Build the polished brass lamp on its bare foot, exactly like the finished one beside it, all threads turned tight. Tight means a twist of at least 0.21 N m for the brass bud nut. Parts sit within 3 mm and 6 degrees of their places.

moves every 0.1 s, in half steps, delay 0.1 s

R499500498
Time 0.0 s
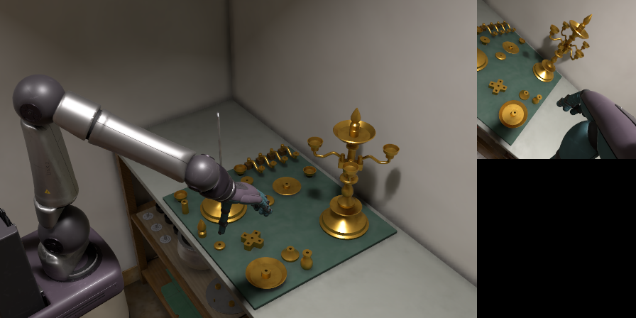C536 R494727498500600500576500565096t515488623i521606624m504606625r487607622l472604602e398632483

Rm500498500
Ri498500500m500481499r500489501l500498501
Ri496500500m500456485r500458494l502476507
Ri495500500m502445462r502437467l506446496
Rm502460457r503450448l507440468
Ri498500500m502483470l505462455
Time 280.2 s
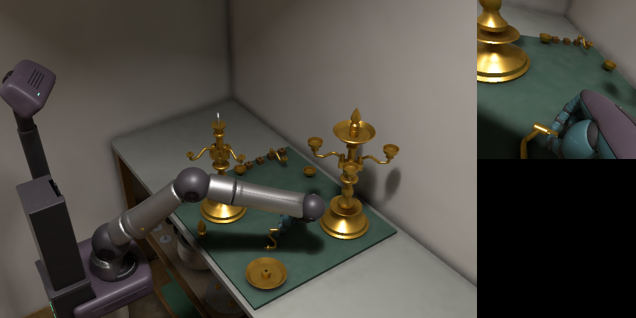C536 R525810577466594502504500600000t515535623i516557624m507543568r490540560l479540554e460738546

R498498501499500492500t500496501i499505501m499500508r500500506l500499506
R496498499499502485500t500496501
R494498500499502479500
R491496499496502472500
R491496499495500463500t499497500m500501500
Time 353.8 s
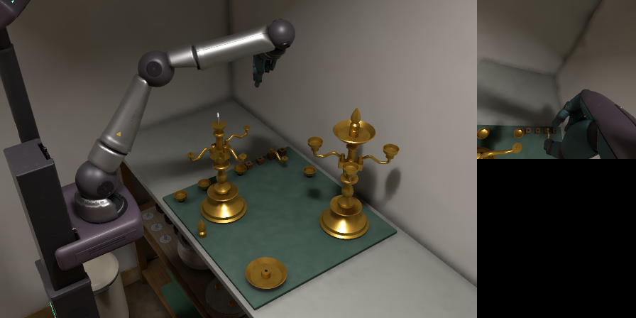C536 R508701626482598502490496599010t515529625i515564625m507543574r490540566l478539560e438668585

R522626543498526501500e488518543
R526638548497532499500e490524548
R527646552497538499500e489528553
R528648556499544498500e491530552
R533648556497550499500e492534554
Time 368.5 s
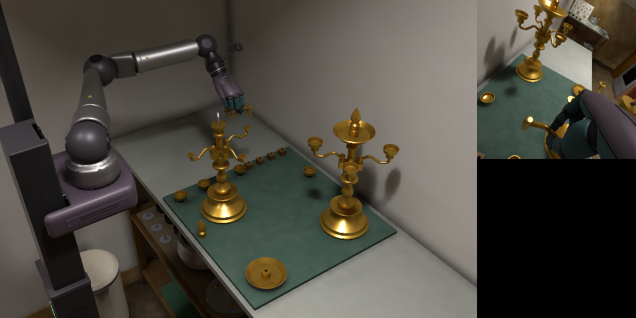C536 R492739647516598508545500410000t515536624i517556625m507544565r490543557l478542552e385695637

R449484469499576503500
R448484468499574503500
R445484464499574503500e525476498
R440486462501574502500e517456494
R434486458501574502500e511436490
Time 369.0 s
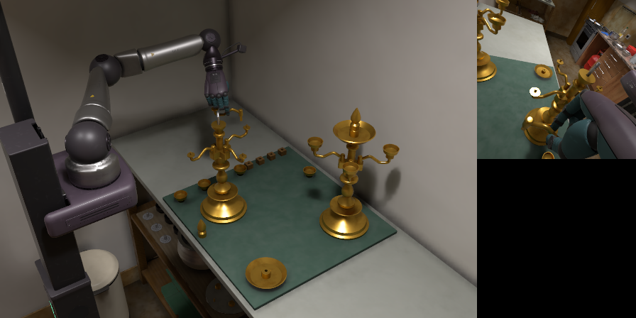C536 R482736641517598499496500400000t515536624i517556625m507544565r490543557l478542552e390694637

R430486453499574503500e505426485
R427486450499574503500e501418480
R425486450499572503500e498418477
R431488450499566503500e498426477
R441494453499558503500e498446482
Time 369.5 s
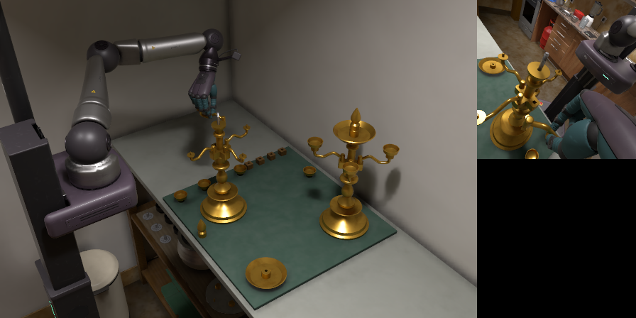C536 R469734632514599491448500415000t515536624i517556625m507544565r490543557l478542552e390680634

R459502451499546503500
R476512451501536502500
R497518455500524500500
R507520461
R510514473500506500500
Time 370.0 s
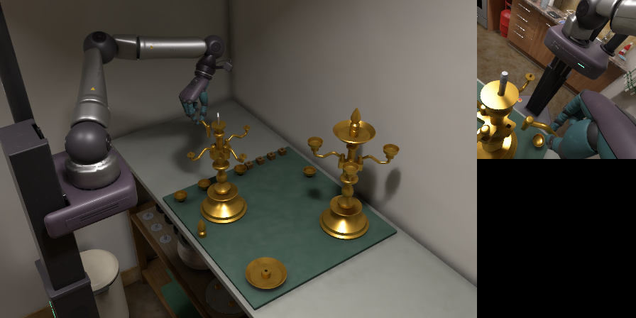C536 R461735623510599487424499435000t515536624i517556625m507544565r490543557l478542552e390673632

hold
hold
hold
hold
hold
R511500496501502502500
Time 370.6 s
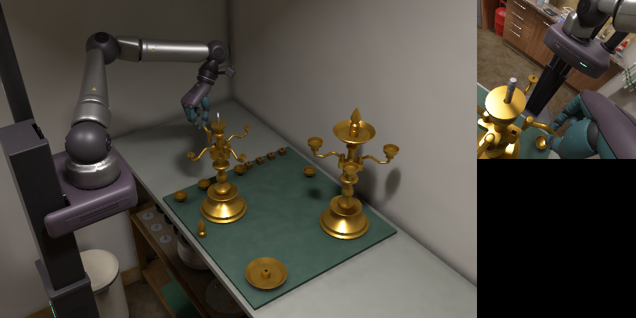C536 R462737621509599487422499437000t515536624i517556625m507544565r490543557l478542552e392674632

R522502496501504502500
R527508497501506502500
R522512496
R512510498
R504504499500502500500
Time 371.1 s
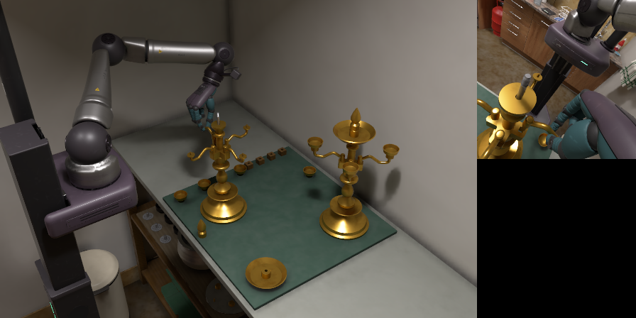C536 R466738620508599486421498439000t515536624i517556625m507544565r490543557l478542552e396675632

R499500498
hold
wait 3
R501502496
R501504496
R501506496
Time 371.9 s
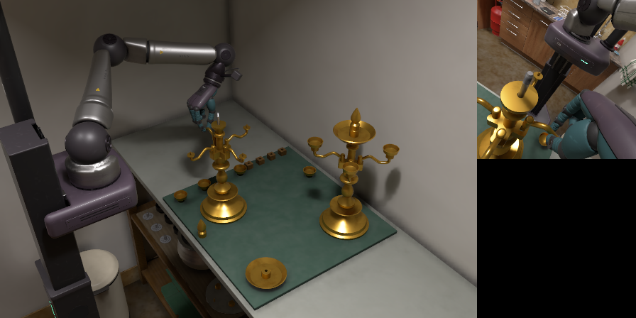C536 R466739621508599486420498440000t515536624i517556625m507544565r490543557l478542552e397675633

R501506497
hold
hold
hold
R499498496
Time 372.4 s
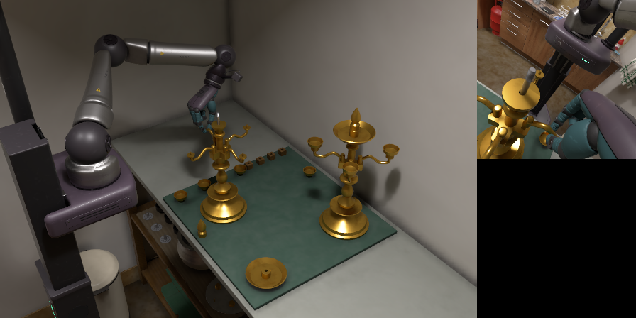C536 R466740621508599486420498440000t515536624i517556625m507544565r490543557l478542552e397676633

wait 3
R499500496
R499502496
R499504496
R501504496
R501504496
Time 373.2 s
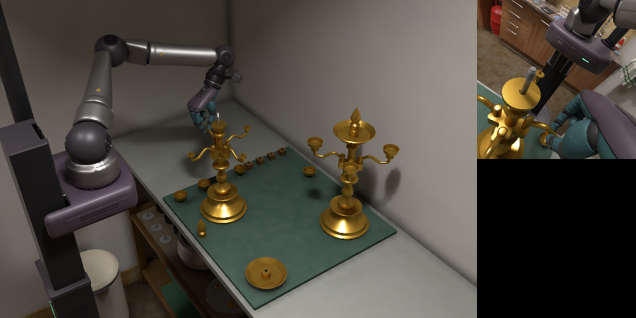C536 R466741621508599486420498440000t515536624i517556625m507544565r490543557l478542552e397676633

hold
hold
R499498496
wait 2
R499502496
R499506496
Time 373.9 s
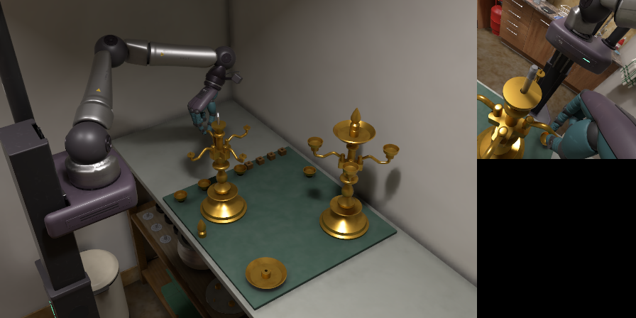C536 R466741620508599486420498440000t515536624i517556625m507544565r490543557l478542552e397677633

R499510496
R499512496
R499512496
R499512496
hold
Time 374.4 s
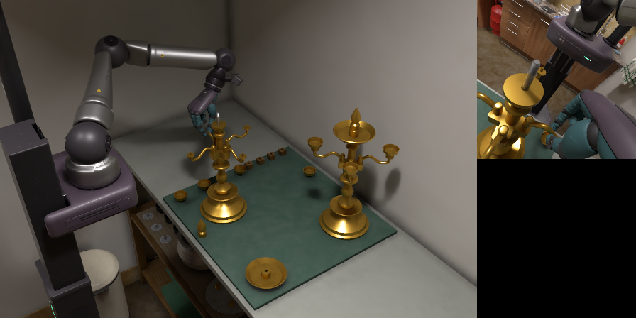C536 R466744620508599486420498439000t515536624i517556625m507544565r490543557l478542552e397677633

hold
hold
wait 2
R501500496
hold
hold
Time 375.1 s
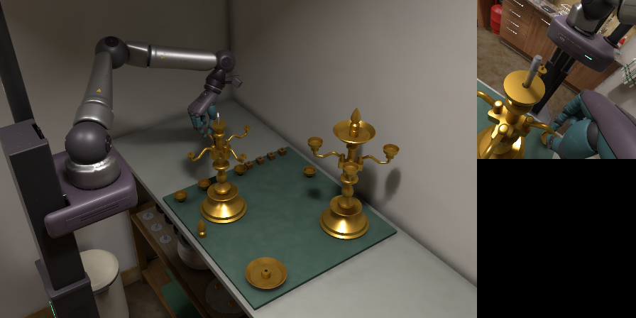C536 R466745620508599486420498439000t515536624i517556625m507544565r490543557l478542552e398678633

Rt501503499i500497499
R499500496t501500500i500499500
Rt500498500i500502500
Rt500496500i500504500
Rt500489500i499512500m500500502r500500502l500500502
Rt500478500i499523500m500501504r500498503l501498503
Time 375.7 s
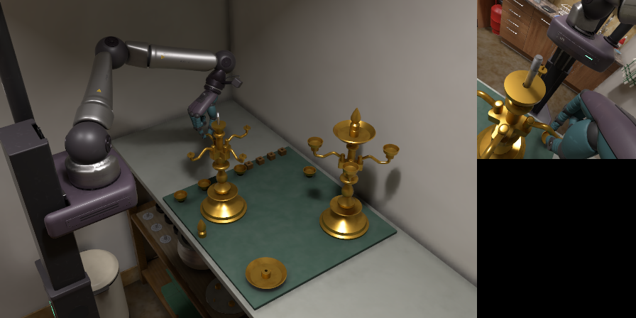C536 R466745620508599486420498440002t515534624i516558625m507544565r490543557l478542552e398678633

Rt500478500i499524500m500500504r500498504l500499502
Rm500500506r500499502l501498503
Rt500493500r500500502l501498503
Rm500499504r500500502l501499503
Rr500500502
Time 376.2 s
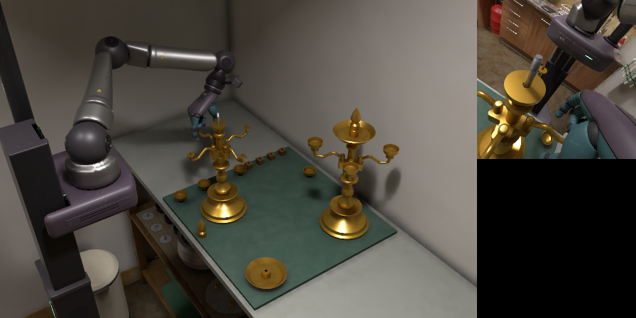C536 R466745620508599486420498440040t515509624i515585625m507544572r490541561l479539556e398678633

Rr500500502l500500502
Rr500500502
Rr500500502
R499488498
R496470501r500499501e495494498
R496450508500498500500
R497436516500492500500r500500501
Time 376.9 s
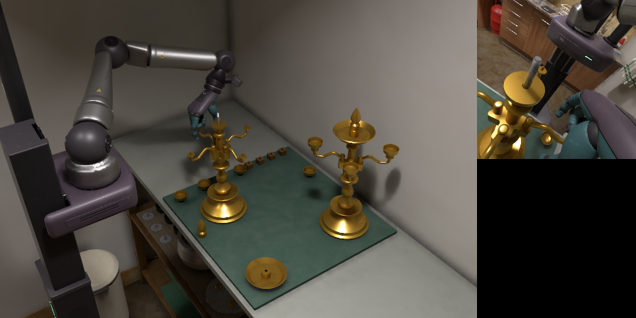C536 R466744620508599486420498440041t515508624i515585625m507543574r490541565l479539559e397678633

R509440526500482500500
R525460540500468500500
R543486555500452500500
R558508567500440500500
R565532570501434497500
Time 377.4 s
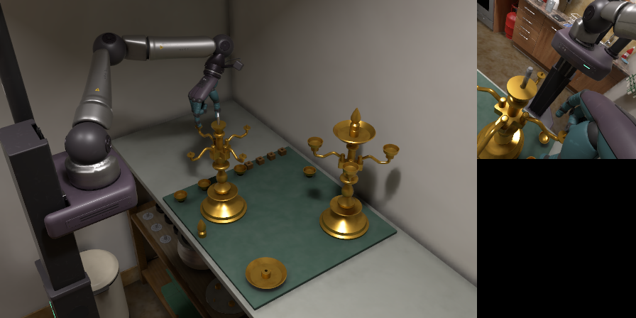C536 R469734627510599488430498429041t515508624i515585625m507543574r490540566l479539559e397675632

R569556569501434497500e524550515
R564586560501436497500e517564517
R555616548501442497500e510574517
R544634540503442497500e498576518
R533636533503438497500
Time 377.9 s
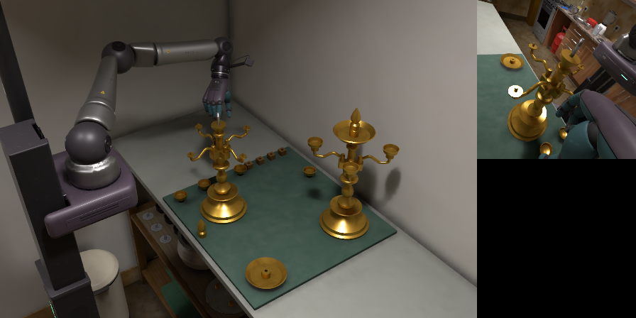C536 R483749641515599493470498405041t515508624i515585625m507543574r490540566l479539559e402687635

R524628532504432499500
R517618530502428499500
R513612531502428499500
R513612529501428497500
R512614528501434497500e465560504
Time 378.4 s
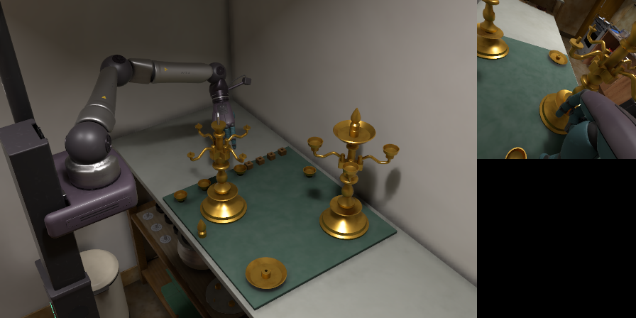C536 R488771648516599501510499401041t515508624i515585625m507543574r490540566l479539559e397696637

R512616523501444497500e484566503
R513606519502460499500e496562499
R510588511502476499500
R508562504
R504532501
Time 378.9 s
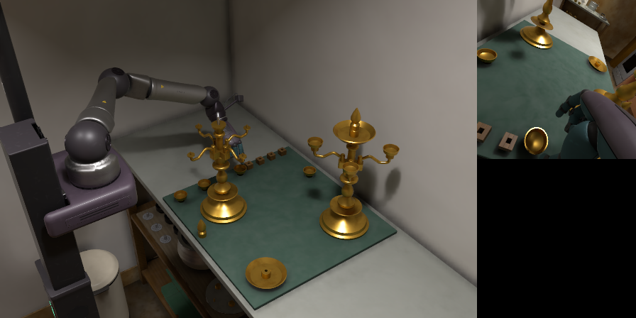C536 R490793653515599507544500410041t515508624i515585625m507543574r490540566l479539559e394707638

hold
hold
hold
hold
R501514497
R504530499
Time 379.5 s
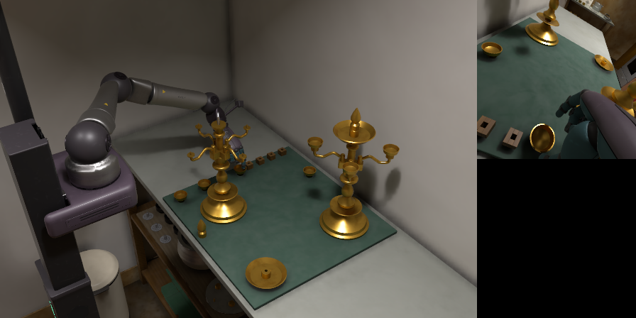C536 R491797654515599508546500411041t515508624i515585625m507543574r490540566l479539559e395710637

R506542500
R506544500
R504538501
R504532501
hold
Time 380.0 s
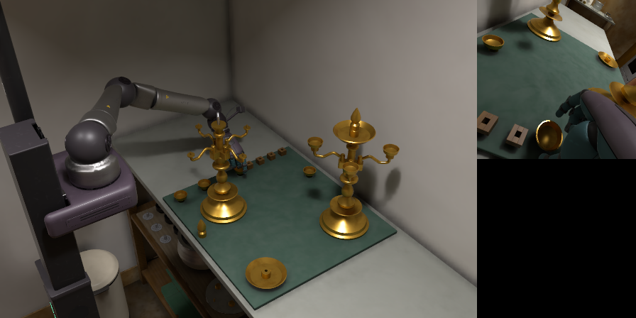C536 R492804654515599508546500411041t515508624i515585625m507543574r490540566l479539559e398715637

R502510499
hold
hold
hold
Rt500505500i500495500
hold
